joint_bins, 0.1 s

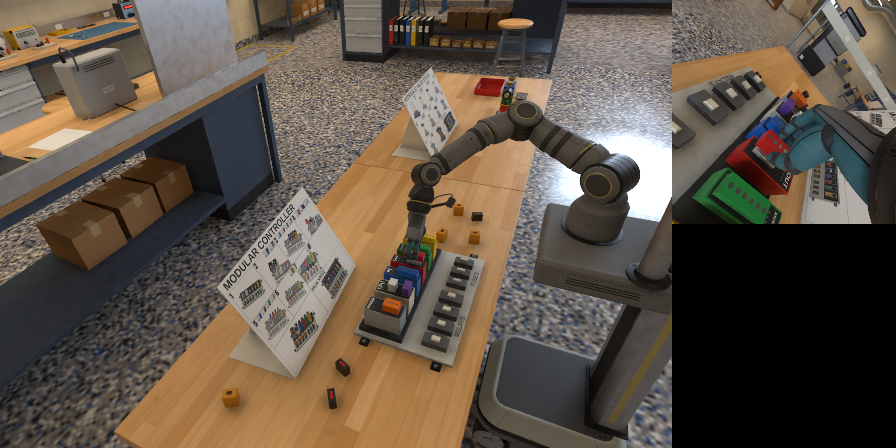R joints 29 68 71 91 -37 44 -53, 476 248 122, 1 2 -100, -1 100 2, 14, tips 13 25 104, 17 52 105, 3 52 105. Torso joints 582. Base. Camera 234 1105 889, 39 -70 -60, -89 -44 -7

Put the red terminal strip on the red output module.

129 134 128 126 130 128 124 0 128 128 128 128 128 128 128 128 128 128 128 128 128
